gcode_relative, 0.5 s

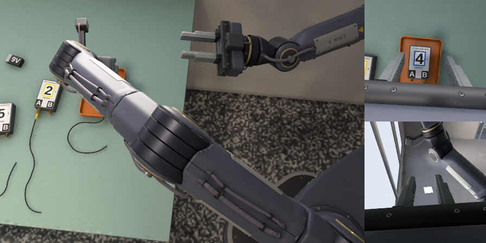R 554 162 271, 51 83 23, -84 53 -8, 32. L 699 329 114, 34 -26 -90, -61 -79 0, 68. Camera 198 406 975, 29 -19 -94, -55 -83 0

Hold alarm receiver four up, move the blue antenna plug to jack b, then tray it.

T2 G91 G1 X-22.7 Y-2.8 Z76.1
